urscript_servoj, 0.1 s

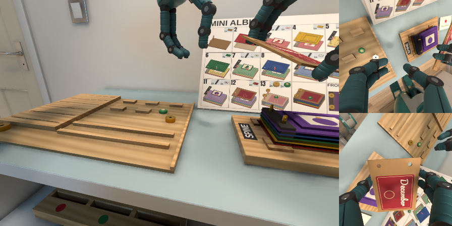R joints 107 50 -66 103 96 -72 21, 487 19 1026, 14 40 -91, 53 74 41, 96, tips 0 -57 146, 12 56 147, -12 56 147. L joints 97 71 -59 96 113 -87 130, 504 179 1034, -3 -35 -94, -16 -92 35, 32, tips 0 25 145, 12 -24 147, -12 -24 147. Torso joints 441. Base. Head 30 21. Camera 185 46 1019, 81 47 -36, 50 -87 0
servoj([1.8664, 0.8797, -1.1592, 1.7996, 1.6795, -1.2598, 0.3751]) # right
rq_move(61) # right
set_thumb([0.000, -0.057, 0.146]) # right
set_index([0.012, 0.056, 0.147]) # right
set_middle([-0.012, 0.056, 0.147]) # right
servoj([1.6981, 1.2411, -1.0337, 1.6715, 1.9653, -1.5118, 2.2653]) # left
rq_move(190) # left
set_thumb([0.000, 0.025, 0.145]) # left
set_index([0.012, -0.024, 0.147]) # left
set_middle([-0.012, -0.024, 0.147]) # left
set_torso([0.441])
set_base([0.000, 0.000, 0.0000])
set_head([0.5229, 0.3654])

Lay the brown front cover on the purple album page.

servoj([1.8870, 0.8584, -1.1990, 1.7610, 1.6681, -1.3151, 0.5033]) # right
rq_move(91) # right
set_thumb([0.000, -0.050, 0.146]) # right
set_index([0.012, 0.051, 0.148]) # right
set_middle([-0.012, 0.050, 0.147]) # right
servoj([1.7076, 1.2437, -1.0854, 1.7492, 1.8566, -1.5504, 2.2907]) # left
set_head([0.5243, 0.3645])
